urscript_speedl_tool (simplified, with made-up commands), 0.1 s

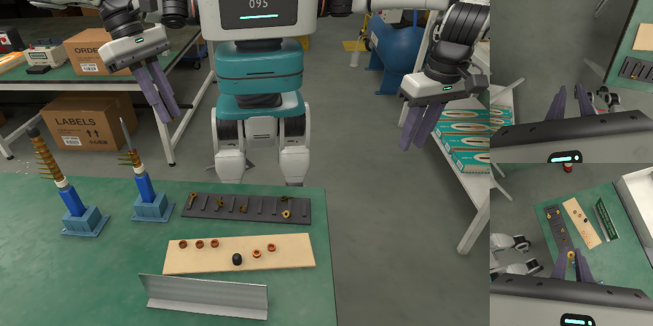R -179 313 581, 32 91 -24, -59 0 -81, 18. L 351 413 574, -3 99 10, -98 0 -22, 26. Base. Camera 590, -4 62 79, 100 6 0

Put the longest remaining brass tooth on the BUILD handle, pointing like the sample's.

right: speedl(in_tool([-0.018, 0.032, -0.121, 0.32, 0.02, -0.68]), a=5)
right: rq_move(222)
left: speedl(in_tool([0.000, 0.000, 0.000, 0.00, 0.00, 0.00]), a=5)
left: rq_move(203)
set_base([0.000, 0.000, 0.00])
